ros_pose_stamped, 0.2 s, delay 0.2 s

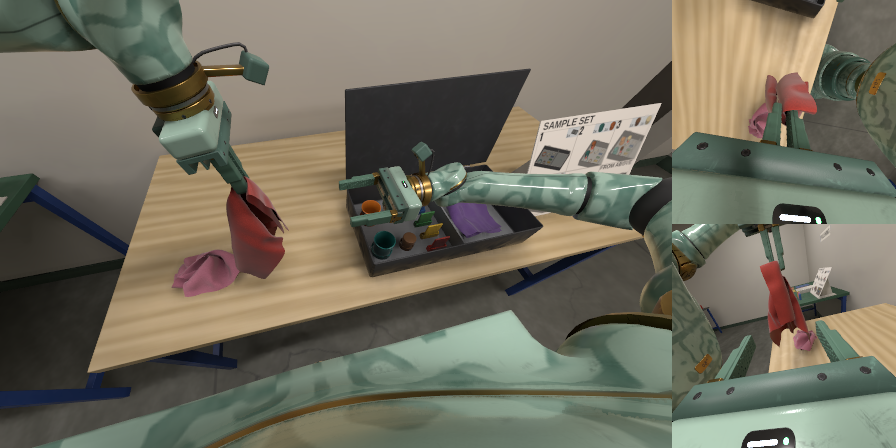R 393 -113 270, 2 100 -1, 100 -2 -1, 85. L 403 66 358, 0 -14 -99, -100 2 0, 9. Base. Head -14 55. Camera 122 -17 605, 56 -14 -82, -24 -97 0
right_pose: {position: {x: 0.3931, y: -0.1133, z: 0.2703}, orientation: {x: -0.509, y: -0.494, z: -0.502, w: 0.495}}
right_gripper: {position: 0.0848}
left_pose: {position: {x: 0.4030, y: 0.0658, z: 0.3575}, orientation: {x: 0.697, y: -0.714, z: 0.048, w: 0.050}}
left_gripper: {position: 0.0091}
base: {forward: 0.0000, left: 0.0000, turn_left: 0.000}
head: {pan: -0.242, tilt: 0.961}

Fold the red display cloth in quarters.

right_pose: {position: {x: 0.3932, y: -0.1135, z: 0.2703}, orientation: {x: -0.509, y: -0.494, z: -0.502, w: 0.495}}
left_pose: {position: {x: 0.4032, y: 0.0657, z: 0.3574}, orientation: {x: 0.697, y: -0.713, z: 0.048, w: 0.050}}
left_gripper: {position: 0.0050}
base: {forward: 0.0002, left: -0.0001, turn_left: 0.000}
